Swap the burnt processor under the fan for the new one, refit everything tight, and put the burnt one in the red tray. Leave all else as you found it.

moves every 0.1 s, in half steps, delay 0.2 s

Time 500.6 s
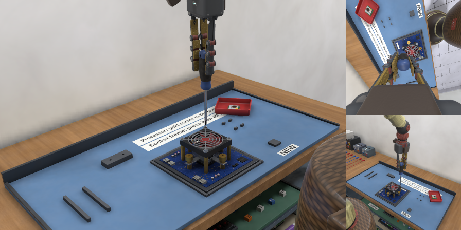C525 R517583493500600499552500415031e572452428

R504498499502392499500
R503498500500390500500
R504496502500390500500
R504496502500392500500
R503496500502392499500
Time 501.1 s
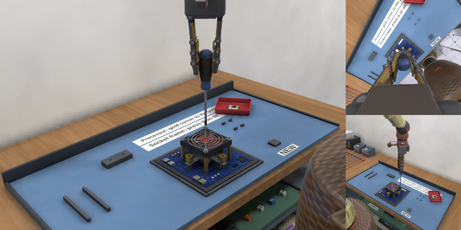C525 R517583493500600500600500498031e572452428

R502496499502392499500
R502496499500392500500
R503496500500392500500
R503496500500392500500
R502496499501392502500
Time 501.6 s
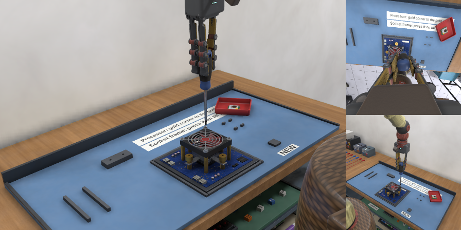C525 R517583494500600500557500582031e572452428

R502496499501392502500
R502496499502390499500
R502496499502390499500
R502498499500392500500
R502498499500400500500
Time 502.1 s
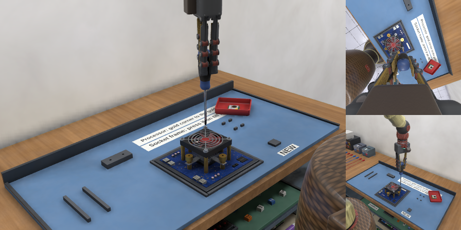C525 R517583494500600500462500592031e572452428

R504504499500436500500
R504508499500482500500
R504506499501540502500
R503500500500584500500
R503500500500604500500
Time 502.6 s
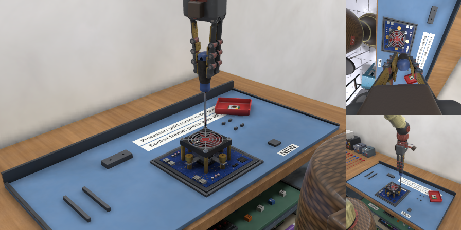C525 R517584494500600500420500560031e572452429

R503500500500610500500
R504500499500610500500
R504500499501610502500
R504500499501610502500
R504500499501610502500
